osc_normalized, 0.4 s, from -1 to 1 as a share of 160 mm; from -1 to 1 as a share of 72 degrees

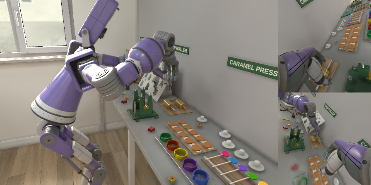R 418 -351 321, 0 0 -100, 76 65 0, 38, tips 15 20 124, 21 73 125, 4 73 126, -13 74 122. L 534 -63 161, -3 2 -100, -78 62 3, 60, tips 15 -9 124, 21 -84 126, 4 -84 125, -12 -85 121. Base. Camera -26 -1156 592, 33 88 -35, 94 -34 1

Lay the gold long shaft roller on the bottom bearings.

[0.000, 0.000, 0.000, 0.000, 0.000, 0.000, 0.20, 0.000, 0.000, 0.000, 0.000, 0.000, 0.000, 0.000, 0.000, 0.000, 0.000, 0.000, 0.000, 0.359, 0.136, -0.241, -0.007, -0.015, 0.329, -0.25, 0.000, 0.000, 0.000, 0.000, 0.000, 0.000, 0.000, 0.000, 0.000, 0.000, 0.000, 0.000, 0.000, 0.000, 0.000]
